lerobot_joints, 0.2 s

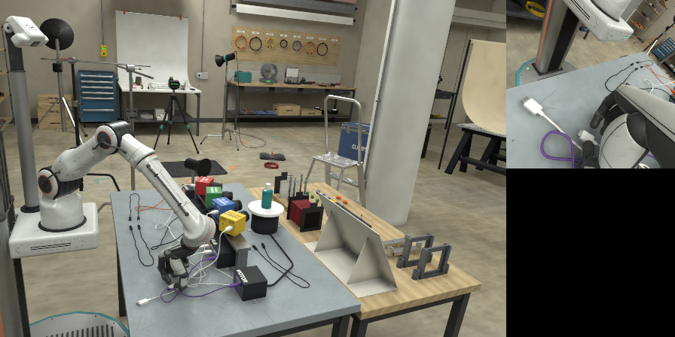R joints 47 47 84 -18 95 167, 422 -367 0, 4 -10 -99, -39 91 -10, 14, tips 24 42 154, 25 92 156, 9 61 105, -14 57 94, -30 55 85. Torso joints 509. Base. Camera 190 -1510 836, 38 87 -31, 92 -38 8
{"j1.pos": 47.1, "j2.pos": 46.8, "j3.pos": 83.9, "j4.pos": -18.3, "j5.pos": 94.6, "j6.pos": 166.8, "grip.pos": 10, "thumb_x.pos": 24.1, "thumb_y.pos": 41.6, "thumb_z.pos": 154.4, "index_x.pos": 24.7, "index_y.pos": 91.6, "index_z.pos": 156.2, "middle_x.pos": 8.8, "middle_y.pos": 61.4, "middle_z.pos": 105.1, "ring_x.pos": -14.0, "ring_y.pos": 57.1, "ring_z.pos": 93.8, "little_x.pos": -30.3, "little_y.pos": 55.5, "little_z.pos": 84.8, "t1.pos": 508.9, "forward.pos": 0.0, "left.pos": 0.0, "turn_left.pos": 0.0}

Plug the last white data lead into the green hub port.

{"j1.pos": 47.4, "j2.pos": 46.3, "j3.pos": 85.1, "j4.pos": -16.7, "j5.pos": 94.5, "j6.pos": 168.2, "grip.pos": 10, "thumb_x.pos": 24.5, "thumb_y.pos": 41.7, "thumb_z.pos": 154.4, "index_x.pos": 24.6, "index_y.pos": 91.7, "index_z.pos": 156.3, "middle_x.pos": 8.7, "middle_y.pos": 61.6, "middle_z.pos": 104.6, "ring_x.pos": -14.1, "ring_y.pos": 57.4, "ring_z.pos": 94.0, "little_x.pos": -30.2, "little_y.pos": 55.3, "little_z.pos": 85.0, "t1.pos": 508.9, "forward.pos": 0.0, "left.pos": 0.0, "turn_left.pos": 0.0}
